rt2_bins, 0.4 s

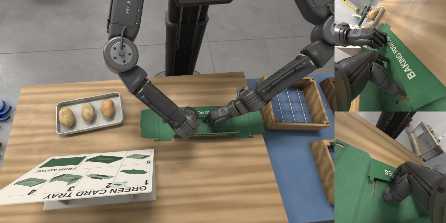R 440 -91 9, 6 -3 -100, -87 49 -7, 14, tips 14 20 90, 15 56 90, 5 36 62, -8 34 56, -18 33 50. L 458 40 12, 11 4 -99, 4 100 5, 61, tips 13 10 103, 14 -91 103, 5 -36 63, -8 -34 56, -18 -33 50. Base. Camera 685 -216 745, -37 6 -93, 12 99 2

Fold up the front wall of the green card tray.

0 128 128 129 128 128 128 201 128 128 128 127 133 129 128 128 128 128 128 128 128 128 128 128 128 128 128 128 128 71 128 128 128 127 127 127 128 128 128 128 128 128 128 128 128 128 128 128
